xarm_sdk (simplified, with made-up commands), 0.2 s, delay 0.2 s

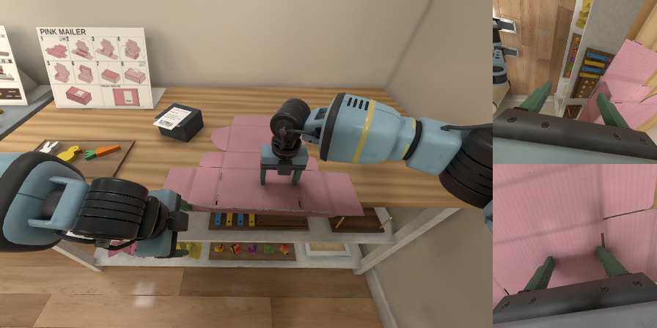R 557 -93 15, 1 0 -100, -2 -100 0, 80. L 399 140 39, 31 -17 -94, 95 5 30, 85. Base. Head 0 47. Camera 200 1 468, 68 0 -73, 0 -100 0
right.set_servo_cartesian([557.2, -93.1, 14.9, -180.0, -0.3, -1.4])
right.set_gripper_position(616)
left.set_servo_cartesian([399.5, 139.6, 39.3, 162.1, 9.9, 89.5])
left.set_gripper_position(660)
base.move(0.0, 0.0, 0.0)
head.move(0.0, 47.0)

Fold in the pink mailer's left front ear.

right.set_servo_cartesian([555.1, -94.3, 5.9, -180.0, 0.1, -1.1])
left.set_servo_cartesian([448.2, 103.1, 38.1, 162.1, 9.9, 89.5])
left.set_gripper_position(661)
head.move(-0.1, 46.9)
